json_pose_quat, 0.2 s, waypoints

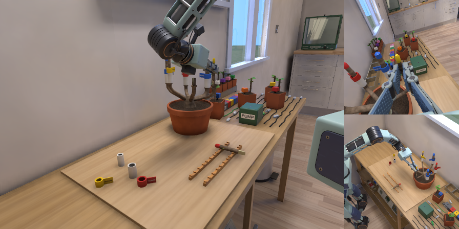R 611 -45 265, 42 -83 -36, -89 -45 0, 8. Camera -50 416 376, 86 -38 -33, -42 -91 -4
{"arm": {"position": [0.611, -0.045, 0.265], "rotation": [0.294, 0.703, -0.432, 0.482], "gripper": 0.008}}

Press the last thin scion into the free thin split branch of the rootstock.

{"arm": {"position": [0.611, -0.045, 0.269], "rotation": [0.292, 0.708, -0.433, 0.475], "gripper": 0.000}}
